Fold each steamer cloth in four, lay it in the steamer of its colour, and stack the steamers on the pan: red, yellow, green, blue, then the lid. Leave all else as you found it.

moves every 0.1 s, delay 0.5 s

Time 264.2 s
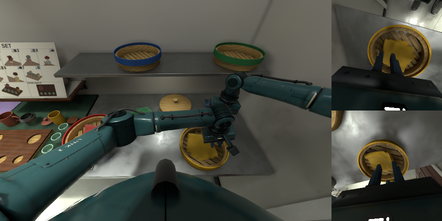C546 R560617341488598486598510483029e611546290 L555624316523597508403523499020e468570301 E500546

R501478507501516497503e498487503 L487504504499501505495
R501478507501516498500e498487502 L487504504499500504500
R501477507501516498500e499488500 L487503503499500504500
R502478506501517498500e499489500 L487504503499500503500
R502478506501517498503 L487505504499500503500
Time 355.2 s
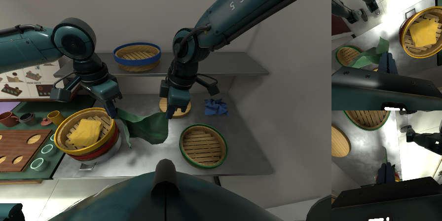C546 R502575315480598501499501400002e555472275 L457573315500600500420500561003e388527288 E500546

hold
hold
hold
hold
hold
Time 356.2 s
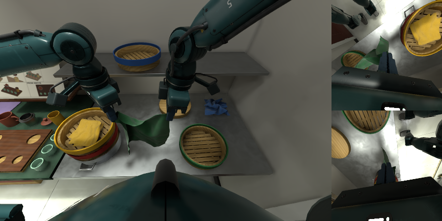C546 R503575313485599500501500400002e554472274 L458575313500600500428500570003e387527288 E500546

hold
R500500499 L500500499500501500500
R501501496499500499500e505502504 L500501496499503500500
R502503492498500499500e508503505 L500503492498506501500
R504505487496500500500e511504506 L500505487496510502500
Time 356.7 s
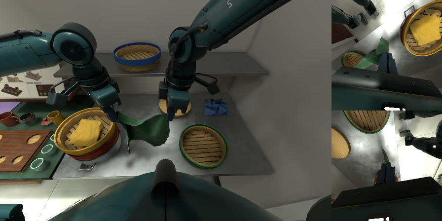C546 R503575313485599500501500400002e554472274 L458575313500600500428500570003e387527288 E500546

R505507483496499500500e512504506 L499507483495513503500
R505508481496499500500e513504507 L499508481495514503500
R504510480496500500500e508504506 L499509480495514502500
R504510479495500500500 L500510480494514502500
R504511479495500499500 L499511479494514502500
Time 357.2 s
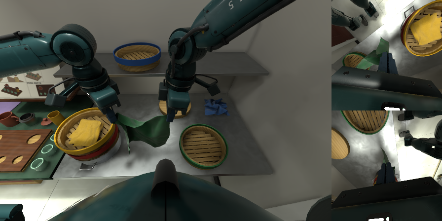C546 R503575312486599499501500400002e555472275 L458575312500600499430500572003e387528288 E500546

R504512478495500499500 L500513478494514502500
R504514477494500500500 L500514477494513501500
R504515476494500500500 L500515476493513501500
R505516477494500500500 L500515477494512501500
R503514481496500500500 L500514481495509501500
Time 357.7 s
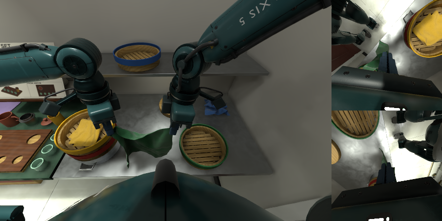C546 R505579303486599492501493400002e560474278 L457579302495600492449504586003e388530288 E500546

R502510486497500500500 L500511486496507500500
R501505492498500500500 L500506493
hold
L500500500
R500500500
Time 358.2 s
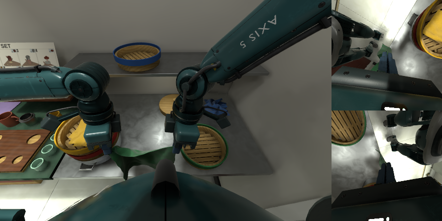C546 R508587290487598482501482402002e559476280 L457587290488598482472514595003e389534290 E500546

hold
hold
hold
hold
hold
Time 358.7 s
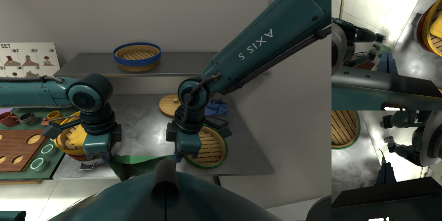C546 R508590286487597479501479402002e559477282 L457590286487597479478518596003e390536291 E500546

hold
hold
hold
hold
hold
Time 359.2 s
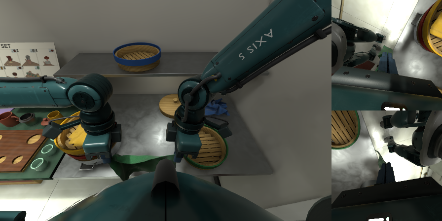C546 R508590286487597479501479402002e558477282 L457590286487597479478518596003e390536291 E500546

hold
hold
hold
hold
hold
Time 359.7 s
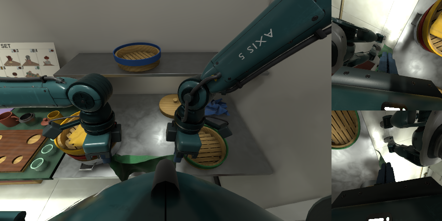C546 R508590286487597479501479402002e558477282 L457590286487597479478518596003e390536291 E500546

hold
hold
hold
hold
hold
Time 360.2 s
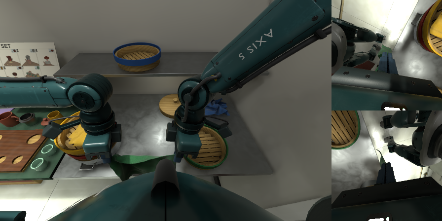C546 R508590286487597479501479402002e558477282 L457590286487597479478518596003e390536291 E500546

hold
hold
hold
hold
hold
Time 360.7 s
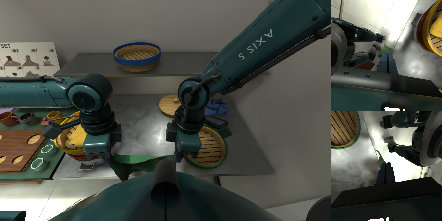C546 R508590286487597479501479402002e558477282 L457590286487597479478518596003e390536291 E500546

hold
hold
hold
hold
hold
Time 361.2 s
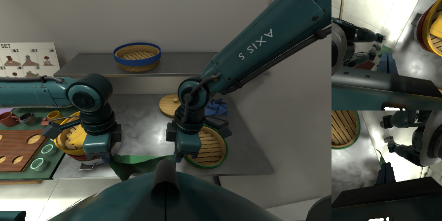C546 R508590286487597479501479402002e558477282 L457590286487597479478518596003e390536291 E500546

hold
hold
hold
R501501495499500500500 L499501495499502501500e501496501
R501502489498500500500 L499502489498505502500
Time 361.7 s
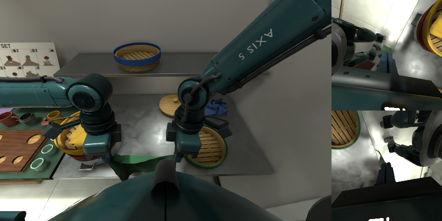C546 R508590286487597479501479402002e558477282 L457590286487597479478518596003e390536291 E500546

R501504485497500500500 L499503484497507502500
R501507484497499500500 L498505484496508502500
R501510488 L497509489497507502500
R501512494 L498512495498504501500
R501515499 L499515498499502500500
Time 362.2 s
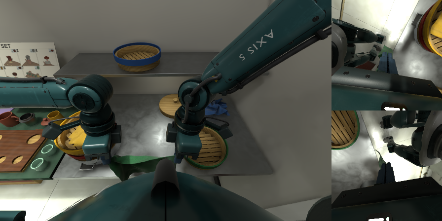C546 R509590285487597479501479402002e559477282 L457590284486597479479518596003e390535291 E500546

R501517499 L499517499499502500500
R500520500 L499521499500502501500
R501522499 L499523500500502501500
R501520500 L500520500
R500515500 L500515500500501500500
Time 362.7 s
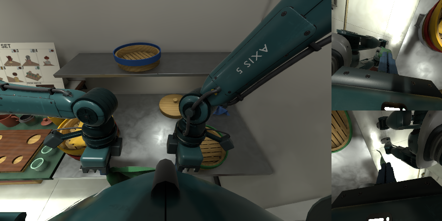C546 R509595279487596476502476403002e556478283 L456594279481595476489522597003e392537293 E500546

R500508500 L499508500
hold
hold
R501500500 L500500500
hold
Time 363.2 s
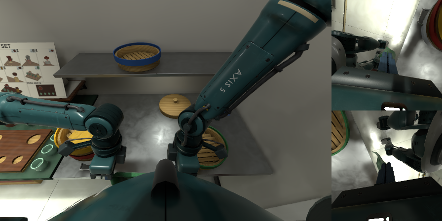C546 R509605279487596476502476403002e550484289 L456605279479595476492523597003e393543293 E500546

hold
hold
hold
hold
hold
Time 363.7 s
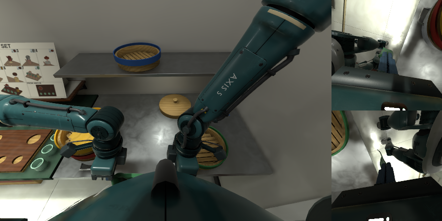C546 R509606279487596476502476403002e548485290 L456606279479595476492523597003e393544293 E500546

hold
hold
hold
hold
hold
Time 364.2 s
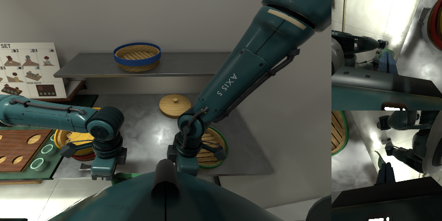C546 R509606279487596476502476403002e548485290 L456606279479595476492523597003e393544293 E500546

hold
hold
hold
hold
hold
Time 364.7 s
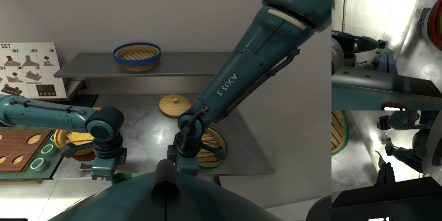C546 R509606279487596476502476403002e548485290 L456606279479595476492523597003e393544293 E500546

hold
hold
hold
hold
hold
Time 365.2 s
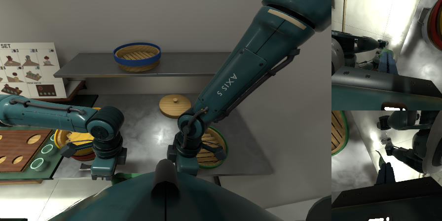C546 R509606279487596476502476403002e548485290 L456606279479595476492523597003e393544293 E500546

hold
R500500507501500500500 L500500506501500500500
R500501515503500500500 L500501514503500500500
R500501524505501500500 L500501524505500500500
R500502529506501500500e503502502 L500502530507500500500
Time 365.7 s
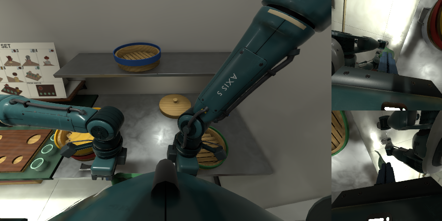C546 R509606279487596476502476403002e548485290 L456606279479595476492523597003e393544293 E500546

R499503532507500500500e506505505 L500503533507500500500
R500504533507500500500e509508508 L500504533507500501500
R500504533507500501500e510509509 L500504533508500501500
R500505533507500501500e511510510 L500504532508501500500
R500505532506500500500e511513511 L500505532506500500500
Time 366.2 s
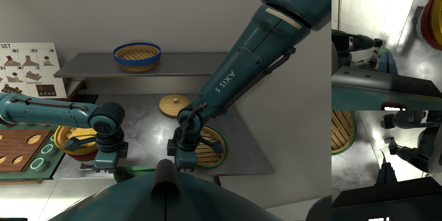C546 R509607286486597481501481402002e548485290 L456606286480596481492518598003e393544293 E500546

R499506531504500500500e509514511 L500506531504500500500
R499507531503500500500e508515511 L500507531503500500500
R500508531503500500500e507516511 L499508531503500500500
R500509530503500500500e505516511 L499509530503500500500
R500510530503500500500e503517511 L500510530
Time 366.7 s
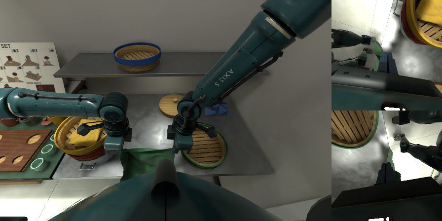C546 R509608302485599492501492400002e553489294 L456608301479597492492506599003e394542295 E500546

R500511530e503520511 L500511530502500500500
R500512529e503520510 L499511529
R500513528501500500500e502521510 L499512528
R500514528e502523510 L500513528
R500515528e506528511 L500515528
